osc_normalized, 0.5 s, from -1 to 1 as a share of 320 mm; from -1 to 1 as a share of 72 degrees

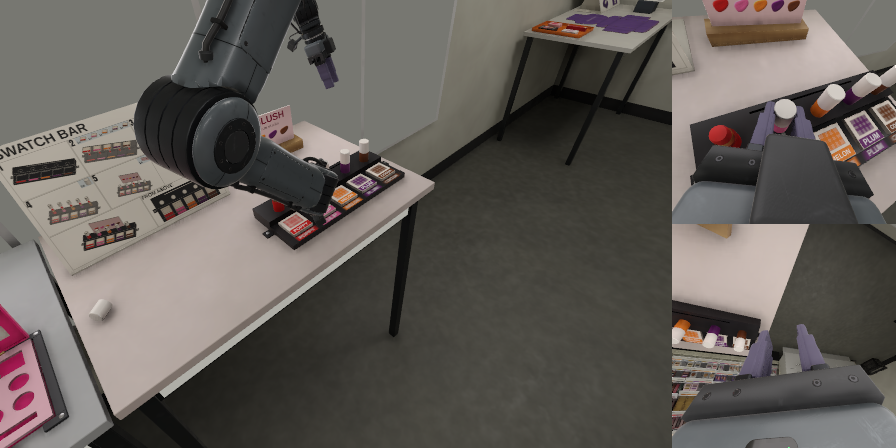R 480 -115 203, -29 -18 -94, 51 -86 0, 36. L 272 188 82, 74 -42 -53, -49 -87 0, 27. Base. Camera -345 612 598, 56 -49 -67, -68 -73 -4

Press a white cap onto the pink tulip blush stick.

[0.000, 0.000, 0.000, 0.000, 0.000, 0.000, 0.23, 0.000, 0.000, 0.000, 0.000, 0.000, 0.000, 0.07, 0.000, 0.000, 0.000]
